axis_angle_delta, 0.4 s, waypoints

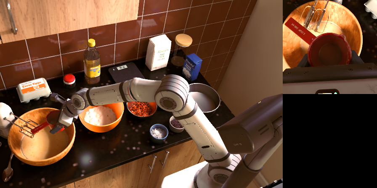R 531 537 159, 28 49 -83, 88 -48 1, 78. Camera -264 619 1229, 57 -35 -74, -42 -90 10

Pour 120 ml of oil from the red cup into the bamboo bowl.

position: 0.2 0.4 0.1; rotation: 0.76 -0.24 0.60 0.7; gripper: 7.3
